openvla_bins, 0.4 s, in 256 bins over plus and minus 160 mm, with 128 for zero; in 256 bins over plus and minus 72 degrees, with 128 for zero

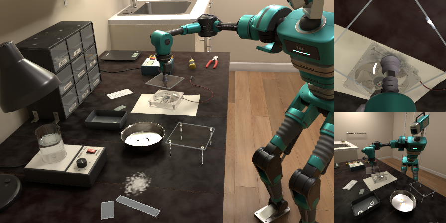R -10 -138 1419, 5 87 48, 87 -28 41, 0. Camera 625, -5 -87 -48

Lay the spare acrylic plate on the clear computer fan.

131 166 79 127 114 120 0
